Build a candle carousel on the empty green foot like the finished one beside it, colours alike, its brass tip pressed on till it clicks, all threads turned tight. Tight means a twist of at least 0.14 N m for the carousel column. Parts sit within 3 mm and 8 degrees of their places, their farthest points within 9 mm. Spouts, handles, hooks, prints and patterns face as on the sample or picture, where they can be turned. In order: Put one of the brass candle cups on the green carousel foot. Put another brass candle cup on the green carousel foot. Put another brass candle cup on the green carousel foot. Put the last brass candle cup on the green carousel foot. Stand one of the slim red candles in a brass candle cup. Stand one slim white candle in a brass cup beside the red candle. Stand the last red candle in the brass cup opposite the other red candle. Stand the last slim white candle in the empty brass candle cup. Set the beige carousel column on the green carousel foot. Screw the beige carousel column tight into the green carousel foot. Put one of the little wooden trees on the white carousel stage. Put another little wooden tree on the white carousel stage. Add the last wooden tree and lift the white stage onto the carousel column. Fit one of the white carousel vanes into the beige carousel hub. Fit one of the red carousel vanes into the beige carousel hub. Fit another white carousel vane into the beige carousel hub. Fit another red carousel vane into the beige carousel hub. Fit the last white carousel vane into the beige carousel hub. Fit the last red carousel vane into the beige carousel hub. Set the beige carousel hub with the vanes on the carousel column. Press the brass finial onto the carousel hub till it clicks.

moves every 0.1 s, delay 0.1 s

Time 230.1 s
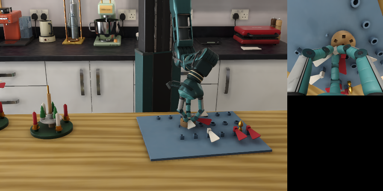C521 R546637557499600501584501554010t500487652i512507652m488507651e548594629

R503500501500483500500
R503500501500483500500
R503500501499483499500
R503500502499483499500
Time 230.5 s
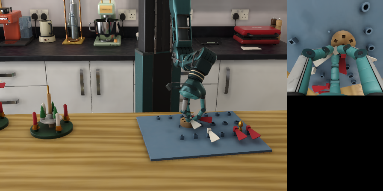C521 R548637557498600501568500573010t500487652i512507652m488507651e547595632

R503500502500483500500
R503500501500483500500
R503500502500484500500
R503500502500484500500
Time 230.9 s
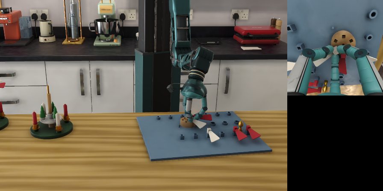C521 R549637558499600500547501588010t500487652i512507652m488507651e546596636

R503500502500483500500
R502501502500486500500
R501501502500489500500
hold
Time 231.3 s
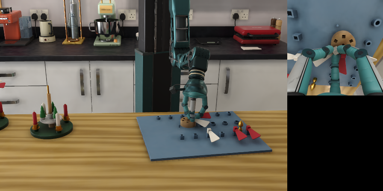C521 R550637558498600500525501597010t500487652i512507652m488507651e545596638

hold
hold
Rt500506497i493496496m506496497
R500500501t500499500i499500500m501500500
Ri501500500m499500500
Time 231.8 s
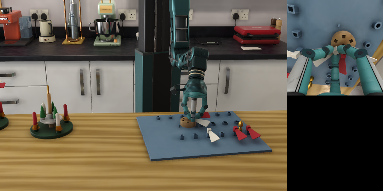C521 R550637559498600500520501598011t500486652i512507652m488507652e544597639

R500500500t500499500i501501500m499501500
Rt500498500i502501500m498501500
Rt500498500i502501500m498501500
R501498500t500497500i503502500m497502500
R501496500t500497500m498501500
R501491499500501500500
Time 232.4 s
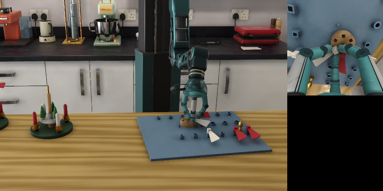C521 R550636559498600500520501598019t500483653i515509652m485509652e544597639

R504485497500504500500
R514483492500509499500
R524484486500514499500m499500501
R532488482500517500500
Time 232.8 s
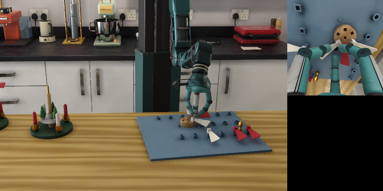C521 R554630557499600500529500596021t500481653i516509652m484509652e546596635

R537491480500519500500
R539494479500519500500
R538495479500519500500
R537497480500519499500
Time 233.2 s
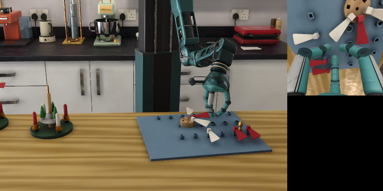C521 R570627548499600500554501584022t500481653i516509652m483510653e555590623

R535499481500518499500
R530501484500515500500
R524503487500512500500
R516505491499509499500
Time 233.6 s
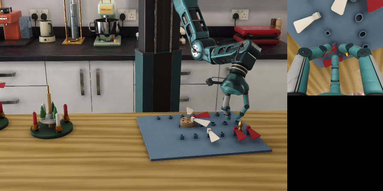C521 R584627540499600501573500568022t500481653i516509652m483510653e565581610

R508506495499506499500
R503504499
R501501500
hold
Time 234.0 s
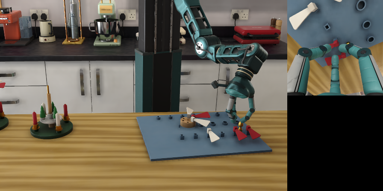C521 R587629538500600500578500562022t500481653i516509652m483510653e569577607

hold
R500504499502500501500
R500508499504501502500
R500512499505501502500
R500515500505501501500
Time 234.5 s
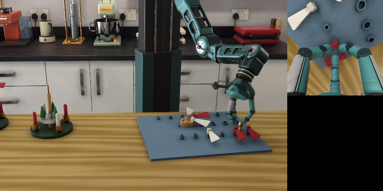C521 R587630538499600503579499562022t500481653i516509652m483510653e570575605

R500515500503500501500
R500512500
R500507500
hold
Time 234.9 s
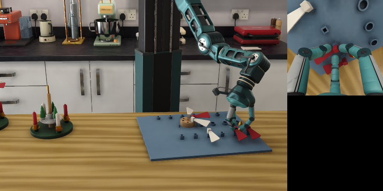C521 R587637538497600507579498562022t500481653i516509652m483510653e571573602

R500500500
hold
Rt500503500i498499500m503498500
R500501500t500505500i496498500m505497500
Rt500505500
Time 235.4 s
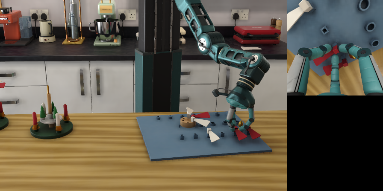C521 R587637538497600507579498562021t500481653i516509652m484509653e571573602

Rt500505500i496497500m505497500
Rt500501499i499499499m502499499
Rt500506497i492495496m508495495
Rt500511494i486492491m514492491
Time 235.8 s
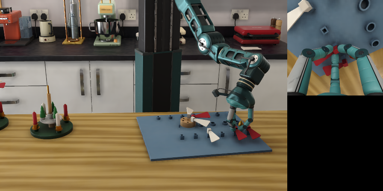C521 R587637538497600507579498562013t500486653i514508653m487507654e571573602

Rt500514493i482490489m517490489
R500498500t500510495i486492492m513492492
R500491500t500510495
R498484500500501500500
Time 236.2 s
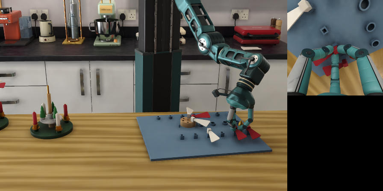C521 R587637538497600507579498562010t500487652i512507652m489506652e571573603

R489478505499504500500
R477476510499507500500
R465480516498509499500t500511494i486492492m514492492
R456485520498510499500t500513493i484490490m516491490
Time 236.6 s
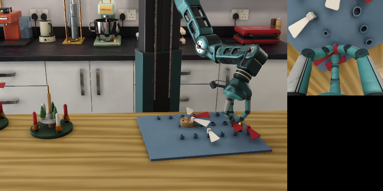C521 R583629540498600506582499557010t500487652i512507652m489506652e568576605

R452491522499510500500t500514493i482489489m517490489
R452494521499511500500t500515492i481489488m518489488
R454498519498511500500
R457500518498509500500
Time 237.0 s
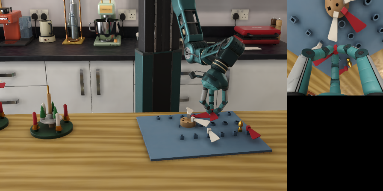C521 R563624549500600503590499544010t500487652i512507652m489506652e557586614

R464502515499508500500
R471504512499506501500t500510495i487492493m512493493
R481507507500504501500
R490508504500503500500i487492492
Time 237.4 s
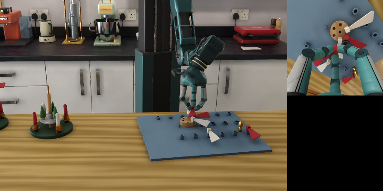C521 R547625556500600500594500533010t500487652i512507652m489506652e550590621

R496505502500502500500i487492492
hold
hold
hold
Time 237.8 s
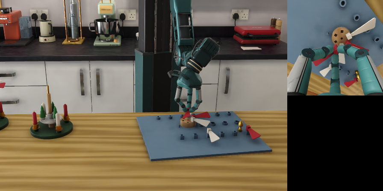C521 R545627557500600500595500530010t500487652i512507652m489506652e548591623

R500507500500499501500
R500514500500498501500
R500515500500498500500
R500511500
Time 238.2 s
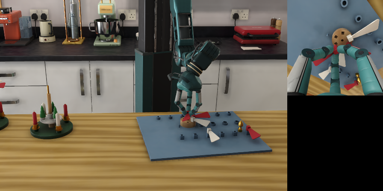C521 R544630557499600500595500532010t500487652i512507652m489506652e548592624

R500509500
R500508501
R500508501
R500508501
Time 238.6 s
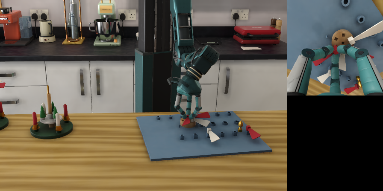C521 R544634557500600500595500532010t500487652i512507652m489506652e548592625

R500509501t500512494i485490491m514492492
R500510501t500513492i484489489m516491490
R500511501t500515492i482488488m518490489
R500511502i482488488
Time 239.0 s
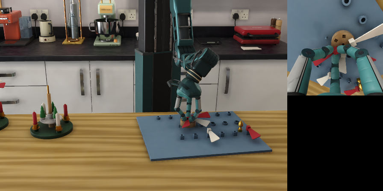C521 R545637557500600500595500532009t500487651i512507651m489506652e548592626

Ri483488489
Ri483488489
R500505500i483489489
R500501500501499500500i483489489
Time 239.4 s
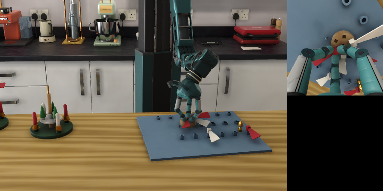C521 R545637557500600499595501532009t500487651i512507651m489506652e548593626

R501500500501496500500i483488489
R501499500501491500500i483488489
R503499500500487500500i483488489
R503499500500484500500t500513494i485490491m514491492
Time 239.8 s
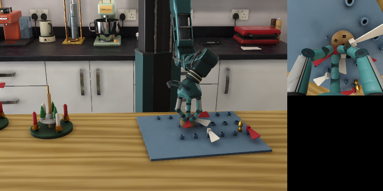C521 R545637557500600500591500541010t500487652i512507651m489506652e548593627

R504499500500483500500t500510495i488491493m511493494
R504499500500483500500i488491493m512493493
R504500500499483500500i488491493
R503500500499482500500i488491493
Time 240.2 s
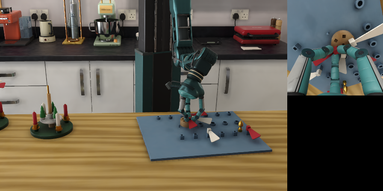C521 R547637557500600500578500562010t500487652i512507652m489506652e547594630

R503500501500482500500i488491492
R503500501500483500500i488491492
R503500501500483500500i488491492
R503500501500483500500i488491492
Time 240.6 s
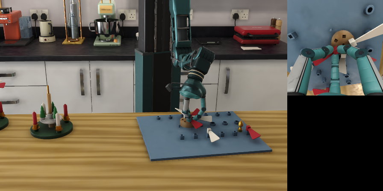C521 R548637557499600500559501580010t500487652i512507652m489506652e546595634

R503500502500483499500i488491492
R503500502500483499500i488491492
R503499502500483500500i488491492
R503500502500484500500i488490492
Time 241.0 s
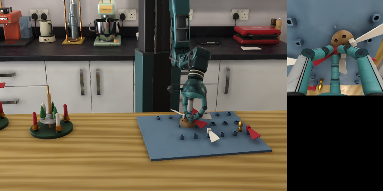C521 R549637558500600500537500593010t500487652i512507652m489506652e545596637

R502501502500486500500i488490492
R501501502500489500500i488490492
R501501501500494500500i488490492
Ri488490492
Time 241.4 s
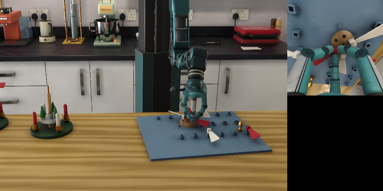C521 R550637558500600500519500598010t500487652i512507652m489506652e544596639

Ri488490492
Ri488490492m511492493
Rt500508496i491493495m509494495
R500500501t500503499i497497499m503498499
Rt500499500i501500500m499500500
R500500500t500499500m499501500
R500500500t500498499i502501499m498501499
R500499500t500498500m498501500
Rt500497500i503502500m498501500
R500498500i502501500m498501500
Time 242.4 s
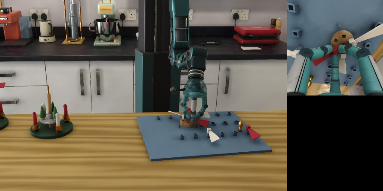C521 R550637559500600500518500598015t500484652i514508652m487507652e544597639

R500497500t500498500i501501501m497502500
R500493499500501500500
R501489498500503500500t500499500
R503487494500507500500i501500500
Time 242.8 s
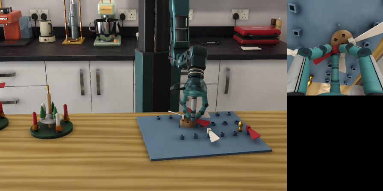C521 R550635559500600500519500598021t500481652i516509652m484509652e544596638

R505487489500511500500
R508490484500514500500
R510492480500516500500
R511494478500517500500
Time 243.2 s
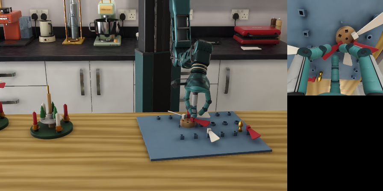C521 R552630554500600500533500594022t500481652i517510652m483510652e546595632

R511495478500518500500
R511496478500518500500
R511497478500517500500
R510498479500516500500
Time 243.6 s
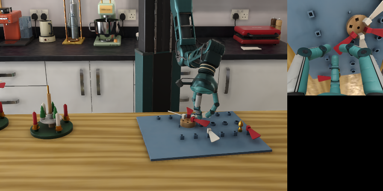C521 R557628545500600500557500582022t500481652i517510652m483510652e551590620

R509499481500514500500
R508501485500512500500
R506502488500510500500
R504503492500507500500
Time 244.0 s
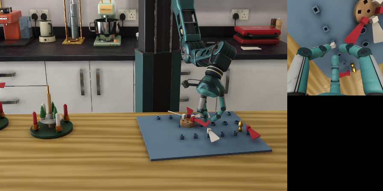C521 R561628537500600500573500568022t500481652i517510652m483510652e555584610

R502504496499504500500
R500503499499502500500
hold
hold
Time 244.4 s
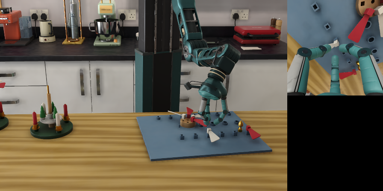C521 R562629534500600500578500563022t500481652i517510652m483510652e556582608

hold
R500503500502500501500
R501507500505501502500
R501511499505501502500
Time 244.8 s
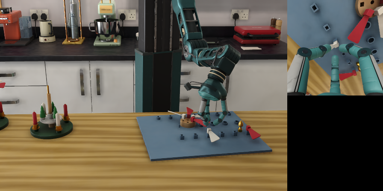C521 R562630534499600502578500562022t500481652i517510652m483510652e557581607

R501515499504501501500
R500516500503501501500
R500512500
R500507500
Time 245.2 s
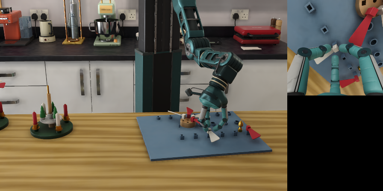C521 R562635534497600508579498561022t500481652i517510652m483510652e558579604

hold
hold
hold
Rt500504500i496498500m503498500
R500501500
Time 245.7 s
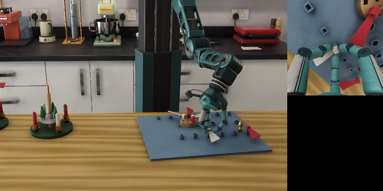C521 R562637534497600508579498561022t500481652i517510652m483510652e558578604

Rt500504500m504498500
Rt500504500i496498500m504498500
Rt500504500i501500500m504498500
Rt500499500m504498500
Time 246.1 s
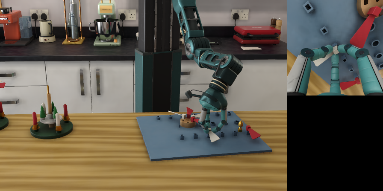C521 R562637534497600508579498561014t500486652i514508653m487508652e558578604

Rt500505497i492495496m507496496
R500499500t500510494i486492492m512493492
R500491500t500512495i484491492m512493492
R498482502500501500500t500510495i486492492
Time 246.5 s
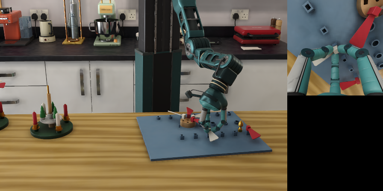C521 R562637534497600508579498561010t500487651i513508652m490506651e558578604

R490477512498506499500
R481477524497511499500t500510495
R474481533497515499500t500511495i485491492
R470488538497516499500t500512494i483490490m513492492
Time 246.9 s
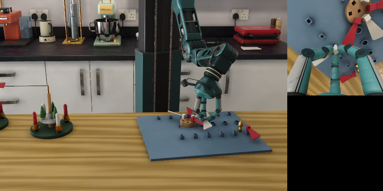C521 R557627541499600504585499552010t500487652i513507652m490506651e555582608

R472495535498514500500t500514493i482489489m515491490
R478499528499512500500t500515492i481488488m516490489
R485503519499509500500i481488488
R491505511499506500500t500512494i484489490m513492492
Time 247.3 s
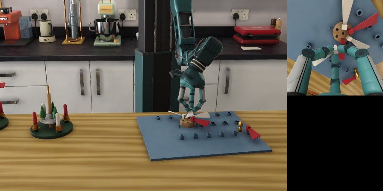C521 R546625554500600500594499534009t500487652i513507652m490506651e550590620

R496504505t500510495i487491492m510494494
Ri487491492
Ri487491492
Ri487491492
R500500500501500501500i487491492
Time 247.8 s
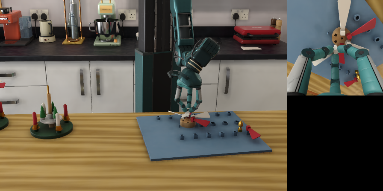C521 R545627557500600500595500531010t500487652i513507652m490506651e548591623

R500504500502498501500i487491492
R501508499503496502500i487490492
R501510499503495502500i487490492m510493494
R501510499503496502500i487490492m510493494
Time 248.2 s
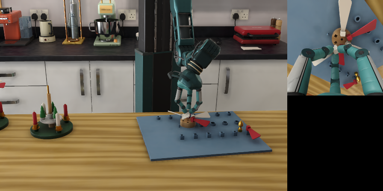C521 R545628556499600502594500533010t500487652i513507652m490506651e549591622

R500509500i487490492m510493494
R500508500i487490492m510493494
R500508501i487490492m510493494
R500508500500499500500i487490492m510493494
